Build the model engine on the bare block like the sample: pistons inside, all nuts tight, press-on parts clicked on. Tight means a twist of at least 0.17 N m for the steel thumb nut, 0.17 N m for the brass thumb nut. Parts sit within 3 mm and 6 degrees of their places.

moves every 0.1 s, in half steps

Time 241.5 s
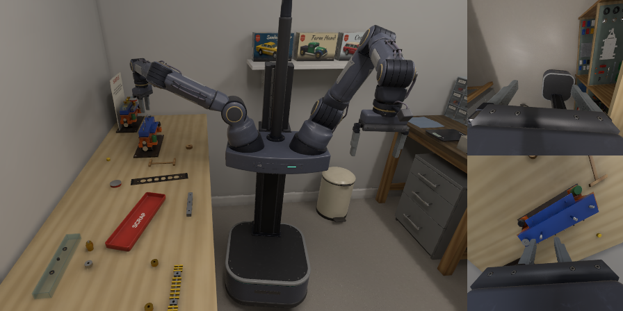C528 R383627610500600500472500404036e425564544 L602597434500600500400500507110e621528509

R506500419500462500500
R505500415498460500500
R505500413498460500500
R505502413500462500500
R505508413500462500500e534478445
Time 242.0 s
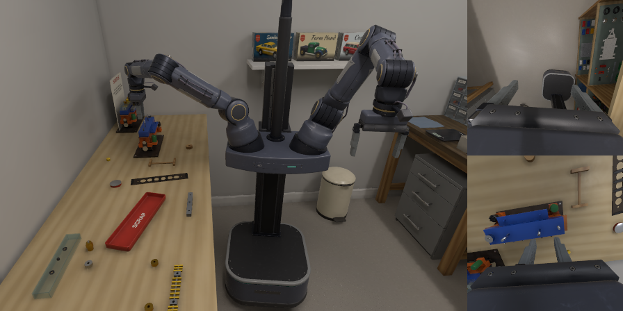C528 R384627587500600500507500400036e434555529 L602597434500600500400500507110e621528509

R505512413500462500500
R503516412500462498500
R506516411500462498500
R505516413498462500500
R505514415498462500500
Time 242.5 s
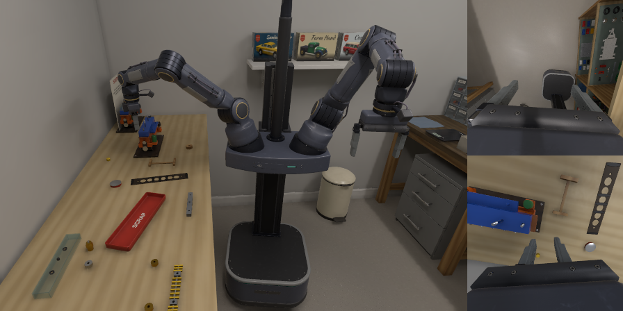C528 R385632564500600501541500409036e443550517 L602597434500600500400500507110e621528509

R505516413498460500500
R505516413500462500500e530496464
R504516410500462500500e530498464
R503516412500462500500e526498469
R505516415498460500500e525500473
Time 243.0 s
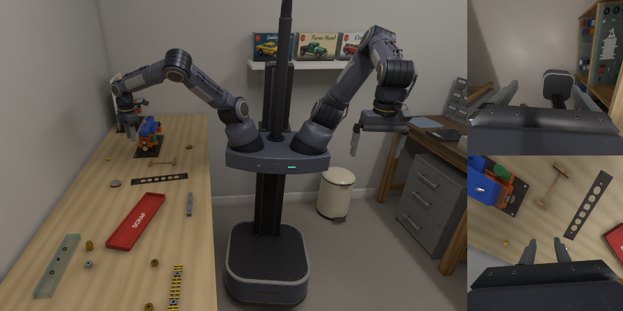C528 R386636540500600501570500429036e451548508 L602597434500600500400500507110e621528509

R505516413498460500500
R503516412500462502500
R504516410500462502500
R506516411500460500500
R505516413498460500500
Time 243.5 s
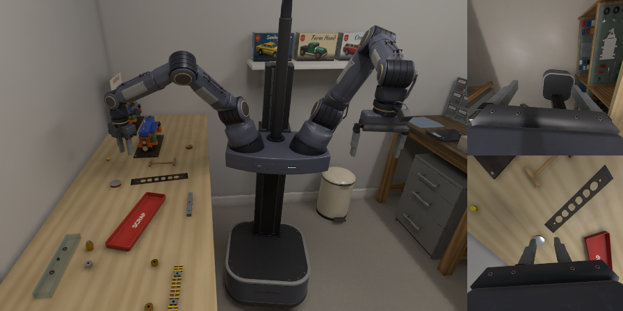C528 R387641516500600501591500458036e457549501 L602597434500600500400500507110e621529510

R503516412498462500500
R503516412500462500500
R505516413500462500500
R506518411500460500500
R505518413498462500500e505528470
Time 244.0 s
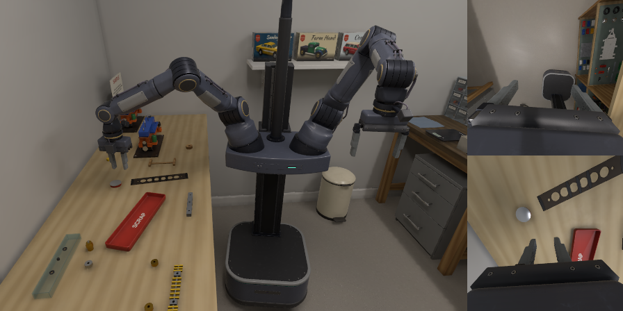C528 R388646493500600501600500493036e459554495 L602597434500600500400500507110e621529510

R503518412498462500500
R503518414500462502500
R505518415500462502500
R505518413498462500500
R503518414498462500500
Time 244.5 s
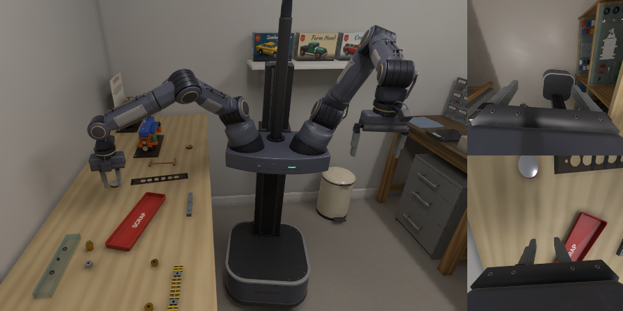C528 R389651469500600501596500527036e459562489 L602597434500600500400500507110e621528510

R503518412500460500500
R505516413500462500500
R505518413498462500500
R503518412498462501500
R502518416498464501500
